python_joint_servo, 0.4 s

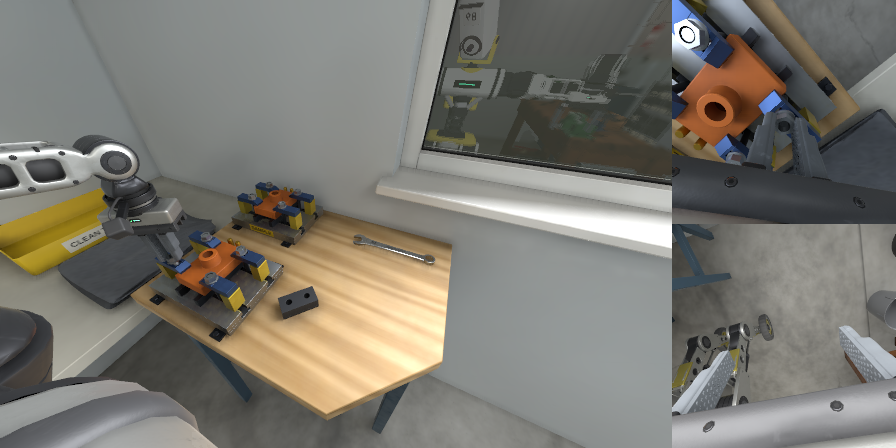R joints 117 100 -94 124 -81 111 -150, 269 -419 206, 0 0 -100, -7 -100 0, 110. L joints 59 110 -67 114 97 -80 -140, 269 497 115, 0 0 -100, -55 83 0, 18. Torso joints 429. Base. Camera 118 37 455, 71 34 -61, 43 -90 0
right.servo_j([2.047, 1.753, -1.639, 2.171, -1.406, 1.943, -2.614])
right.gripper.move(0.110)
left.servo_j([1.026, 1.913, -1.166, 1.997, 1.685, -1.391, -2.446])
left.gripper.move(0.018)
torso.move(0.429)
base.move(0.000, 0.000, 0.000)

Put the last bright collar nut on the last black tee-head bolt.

right.servo_j([2.047, 1.754, -1.640, 2.172, -1.407, 1.942, -2.614])
left.servo_j([1.037, 1.911, -1.175, 1.996, 1.683, -1.395, -2.931])
left.gripper.move(0.000)
